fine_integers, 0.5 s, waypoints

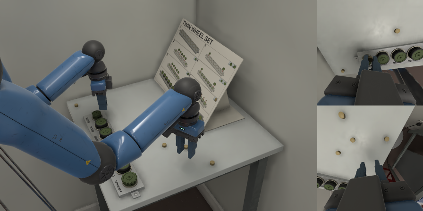R 553 -87 869, -1 0 -100, 42 -91 0, 29. L 423 279 873, 0 0 -100, -43 -91 0, 14. Base. Camera 131 -712 1596, 38 71 -59, 87 -49 -4
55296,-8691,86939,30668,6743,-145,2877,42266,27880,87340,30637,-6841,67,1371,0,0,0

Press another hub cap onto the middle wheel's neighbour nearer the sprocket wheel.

62077,-11939,86042,31071,4518,-37,2877,39595,29889,86054,30664,-6843,-62,22,37,13,2
